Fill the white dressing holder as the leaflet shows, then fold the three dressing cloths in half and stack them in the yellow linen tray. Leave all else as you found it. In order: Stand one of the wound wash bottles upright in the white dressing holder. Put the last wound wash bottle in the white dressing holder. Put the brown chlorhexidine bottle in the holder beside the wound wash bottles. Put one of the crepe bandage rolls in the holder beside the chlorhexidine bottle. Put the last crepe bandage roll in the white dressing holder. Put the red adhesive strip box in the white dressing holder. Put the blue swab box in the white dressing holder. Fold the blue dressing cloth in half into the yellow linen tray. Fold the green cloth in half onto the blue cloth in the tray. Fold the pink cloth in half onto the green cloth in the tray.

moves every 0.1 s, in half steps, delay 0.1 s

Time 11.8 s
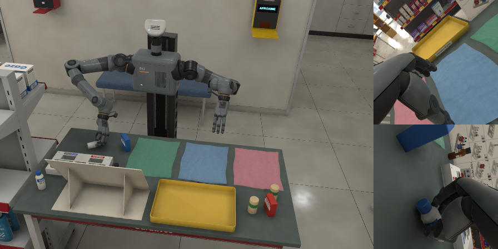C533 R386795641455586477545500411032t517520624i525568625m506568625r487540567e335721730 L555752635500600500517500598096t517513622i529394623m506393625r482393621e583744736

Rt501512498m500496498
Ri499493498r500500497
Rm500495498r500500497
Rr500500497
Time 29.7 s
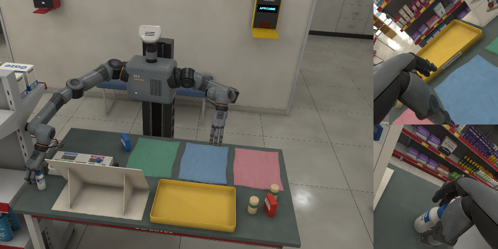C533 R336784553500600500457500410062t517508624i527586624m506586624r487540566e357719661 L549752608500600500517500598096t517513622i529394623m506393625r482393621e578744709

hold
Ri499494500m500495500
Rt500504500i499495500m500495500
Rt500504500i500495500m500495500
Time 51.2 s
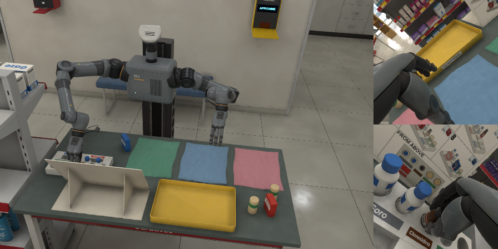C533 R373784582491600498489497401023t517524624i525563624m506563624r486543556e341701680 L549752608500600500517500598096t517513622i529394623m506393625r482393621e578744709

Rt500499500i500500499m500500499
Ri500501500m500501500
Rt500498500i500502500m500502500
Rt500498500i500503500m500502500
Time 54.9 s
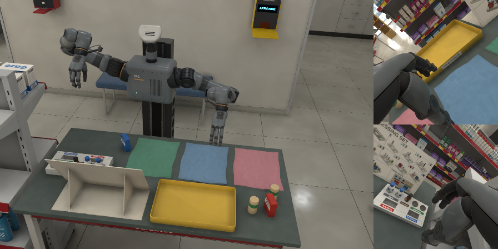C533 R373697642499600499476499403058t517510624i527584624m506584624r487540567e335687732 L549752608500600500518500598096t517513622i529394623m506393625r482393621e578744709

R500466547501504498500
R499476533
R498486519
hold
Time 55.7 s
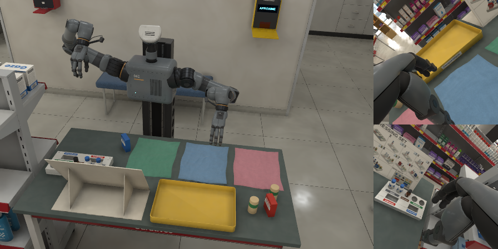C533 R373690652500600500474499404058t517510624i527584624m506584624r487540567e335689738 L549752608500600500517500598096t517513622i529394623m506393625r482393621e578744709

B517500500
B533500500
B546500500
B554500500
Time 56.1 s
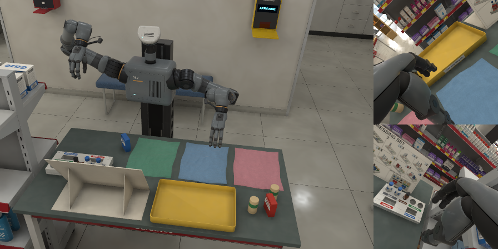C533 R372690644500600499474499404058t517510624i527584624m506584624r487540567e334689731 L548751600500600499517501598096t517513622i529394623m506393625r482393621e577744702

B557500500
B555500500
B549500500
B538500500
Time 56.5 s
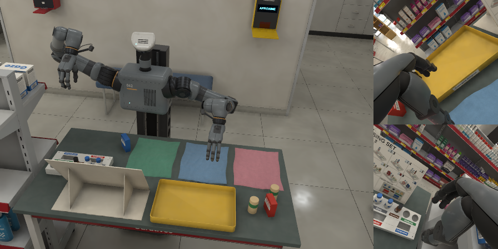C533 R367690618500600500474500404058t517510624i527584624m506584624r487540567e330689707 L543752575500600500517500598096t517513622i529394623m506393625r482393621e572744678

B524500500
B510500499
B500500488
B498500470
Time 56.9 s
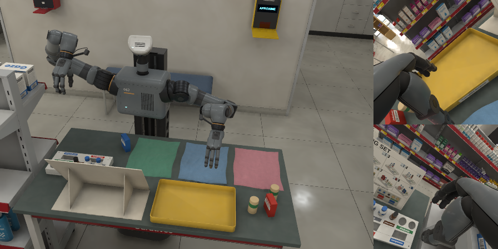C533 R365691609500600500474500404058t517510624i527584624m506584624r487540567e328689695 L541752565500600501518499598096t517513622i529394623m506393625r482393621e570744666

L497498503 B499500451
R494502498500502500500 L494500495 B500500443
B501500446
B501500460
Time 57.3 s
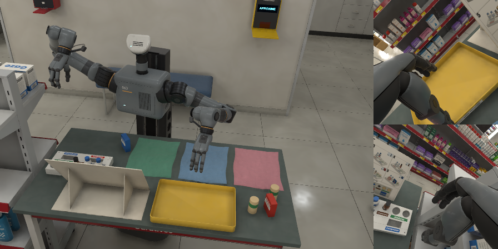C533 R355690624500600500459500409058t517510624i527584624m506584624r487540567e329689711 L523752555500600500531500595096t517513622i529394623m506393625r482393621e567744653

L503500503 B500500479
R506498499
L506502499
hold
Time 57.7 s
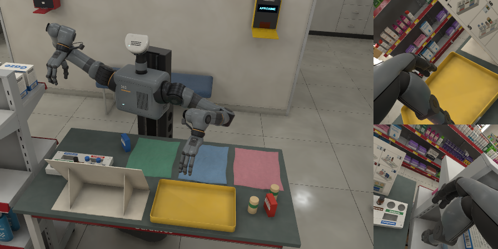C533 R351690630500600499454499411058t517510624i527584624m506584624r487540567e332689721 L515752551500600500537500593096t517513622i529394623m506393625r482393621e563744643

L500500500
hold
hold
hold
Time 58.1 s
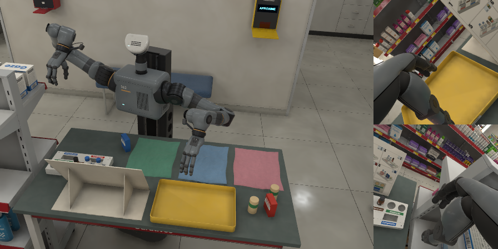C533 R351690629500600500454499411058t517510624i527584624m506584624r487540567e331689720 L516752551500600500537500593096t517513622i529394623m506393625r482393621e564744644

hold
hold
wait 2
Lr501511502
Lr504542495
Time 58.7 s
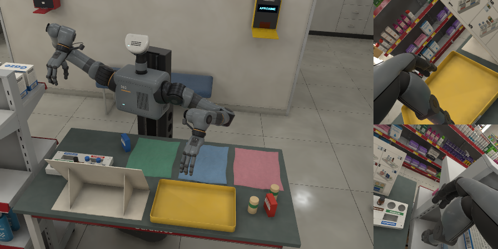C533 R351690629500600500454499411058t517510624i527584624m506584624r487540567e331689720 L516752551500600500537500593096t517513622i529394623m506393625r482393621e564744644

Lr505563468
Lr504551450
Lr501524457
hold
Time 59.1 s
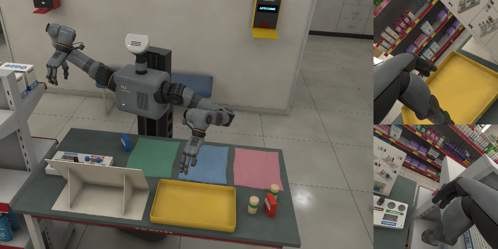C533 R351690629500600500454499411058t517510624i527584624m506584624r487540567e331689720 L516752551500600500537500593096t517513622i529394623m506393625r487459583e564744644

Lr500501493
Lr500499495
L507500498500498500500t500494502i499506501m500506500r500499496
L518502494500494500500t500489502i499511501m500512500
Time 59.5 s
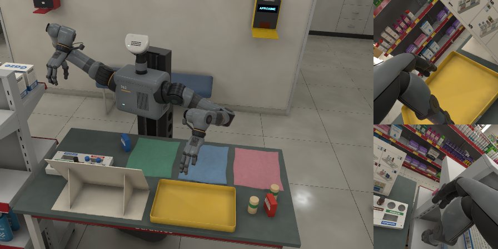C533 R351690629500600500454499411058t517510624i527584624m506584624r487540567e331689720 L516752551500600500537500593096t517513622i529394624m506393625r487460569e564744644

L532504490500490500500t500488501i499511501m500512500
L544504484500486500500t500489500i499510500m500512500
L558506480500484500500t500497500i500505500m500505500
L569508476500480500500t500498500i500501500m500501500
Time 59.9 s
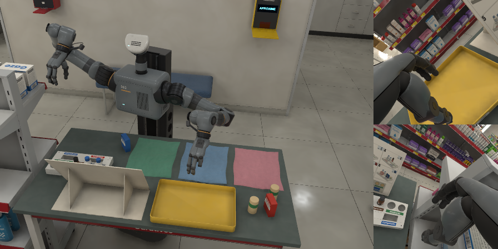C533 R351690629500600500454499411058t517510624i527584624m506584624r487540567e331689720 L523753548500600500529500596074t517499624i528409625m506408625r487460567e563745645

L577510472498476499500t500489500i500504500m500505499r500500498
L577510472498476499500t500498500i500502500m500502500r500500499
L578510474498476499500t500493500i500505500m500505500
L577508472498476499500t500503500i500499500m500499501r500500501
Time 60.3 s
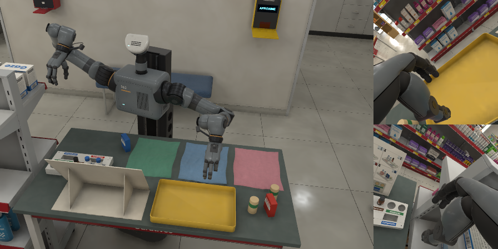C533 R352690629500600500454499411058t517510624i527584624m506584624r487540567e331689720 L540755543500600500512500599065t517493624i527412625m506412624r487460566e563745645

L580508472500476500500m500499500e504490495
L580508472500476500500m500498500e505486491
L578508474498476499500
L576508474498476499500
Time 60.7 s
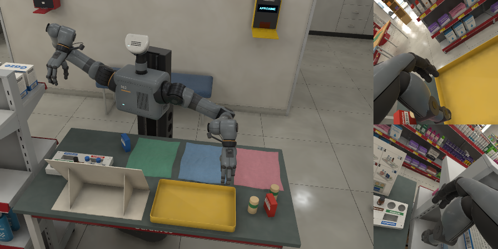C533 R351690629500600500454499411058t517510624i527584624m506584624r487540567e331689720 L557757537499600500493500600068t517495624i527411625m506411625r487460567e564744644

L577508472498476499500
L577508472500476497500
L577508472500476497500
L578510474498476499500
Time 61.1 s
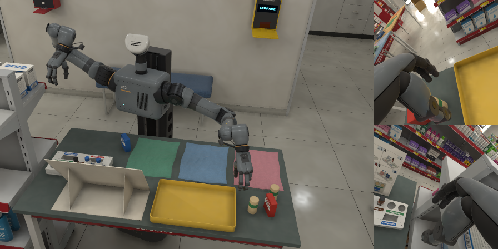C533 R351690629500600500454499411058t517510624i527584624m506584624r487540567e331689720 L574759531500600500475499597068t517495624i527411625m506411625r487460567e564742640

L574516476498478499500
L567528478498478499500e499486479
L548540482498484499500e497496487
L524550493
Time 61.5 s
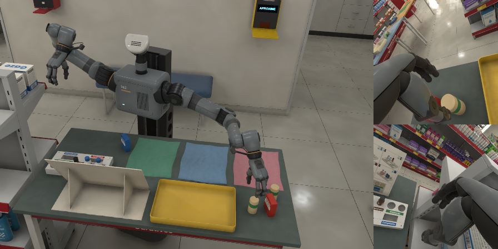C533 R352690629500600500454499411058t517510624i527584624m506584624r487540567e331689720 L589764526500600500460500591068t517495624i527411625m506411625r487460567e564739634

L505546497
L500538500
L499522502
hold
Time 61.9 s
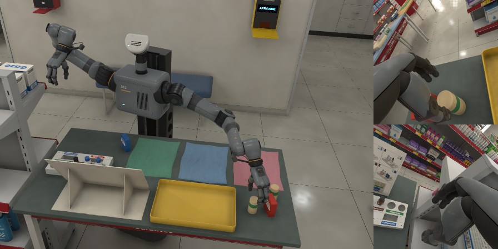C533 R351690629500600500454499411058t517510624i527584624m506584624r487540567e331689720 L591774525500600500459500591068t517495624i527411625m506411625r487460567e563741634

hold
L500502500
L500510500
L500520503
L501532506
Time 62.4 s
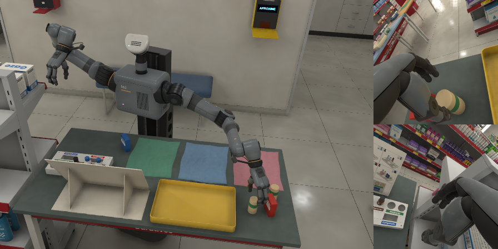C533 R351690629500600500454499411058t517510624i527584624m506584624r487540567e331689720 L591775525500600500459500591068t517495624i527411625m506411625r487460567e562742635

L501540506499500502500
L501536506
L500526503
L500512500
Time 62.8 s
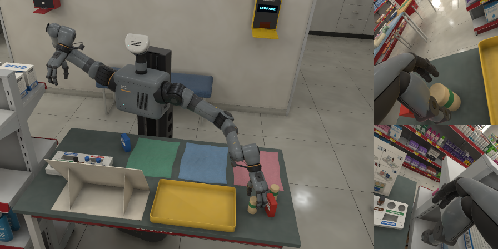C533 R352690629500600500454499411058t517510624i527584624m506584624r487540567e331689720 L591782526500600500459500591068t517495624i527411625m506411625r487460567e561746636

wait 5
L502500501
hold
hold
hold
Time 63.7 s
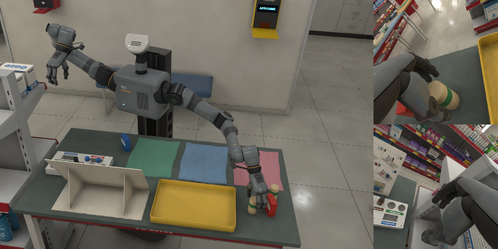C533 R352690629500600500454499411058t517510624i527584624m506584624r487540567e331689720 L591784527500600499459500591068t517495624i527411625m506411625r487460567e561746636

Lt500496500i500504500m500505500
L499498502
Li500504500m500505500
L500500500t500497500i500505500m500505500
Lt500497500m500505500
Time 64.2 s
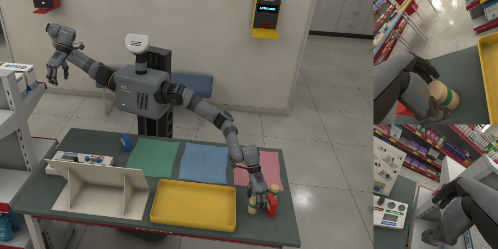C533 R351690629500600500454499411058t517510624i527584624m506584624r487540567e331689720 L591784527500600499459500591060t517492624i527415625m506416625r487460567e561746637

Lt500497500i500505500m500505500
Lt500497500i500505500m500505500
Lt500496500i500505500m500505500
Li500505500m500505500
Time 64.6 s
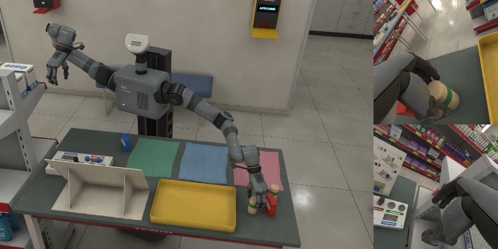C533 R352690629500600500454499411058t517510624i527584624m506584624r487540567e331689720 L591784527500600500459500591050t517488624i526421625m506422625r487460567e561746637

Lt500496500i500505500m500505500
Lt500496500i499505500m500505500
Lt500496500i499506500m500505500
Lt500495500i499506500m500505500
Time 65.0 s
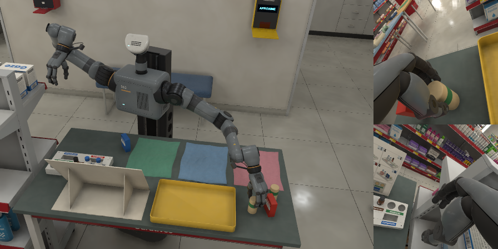C533 R352690629500600500454499411058t517510624i527584624m506584624r487540567e331689720 L591784527500600499459500591039t517484624i526427625m506429625r487460567e561746637

Lt500499500i499506500m500501500
Lt500498499i500501499m500501499
Lt500493499i500502499m500502499r500500499
Lt500489499i500503499m500504499r500500497
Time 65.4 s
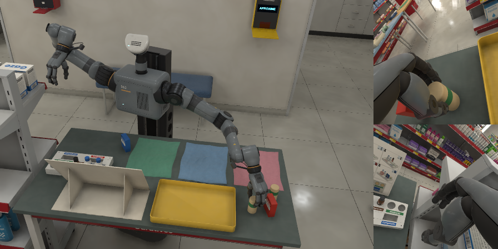C533 R351690629500600500454499411058t517510624i527584624m506584624r487540567e331689720 L591784527500600499459500591037t517484624i526431625m506430624r487460567e561746637

Lt500491499
Lt501491499i500505499m500505499r500500497
Lt501492499r500500497
Lr500500497
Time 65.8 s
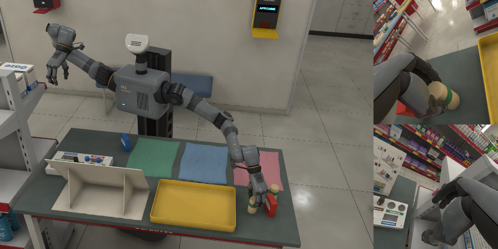C533 R351690629500600500454499411058t517510624i527584624m506584624r487540567e331689720 L591784527500600499459500591033t517481624i525431624m506431625r487460563e561746637

Lr500500497
hold
Lr500499497
hold
L500490500
